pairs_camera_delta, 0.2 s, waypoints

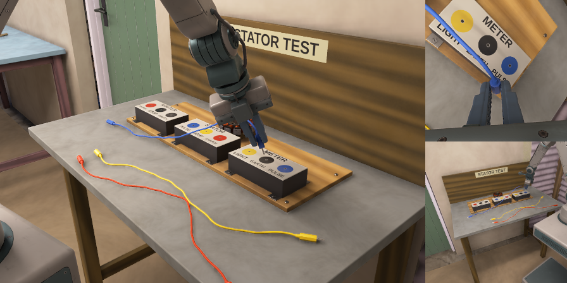R 92 -8 842, 41 73 55, 91 -33 -23, 11. Base. Camera 491, -2 -90 -43

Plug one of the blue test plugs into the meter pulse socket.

position x=+14 y=-3 z=+1 rotation rx=+7.2 ry=+4.7 rz=+3.6 grip=-11 | base forward=+0 left=+0 turn_left=+0.0
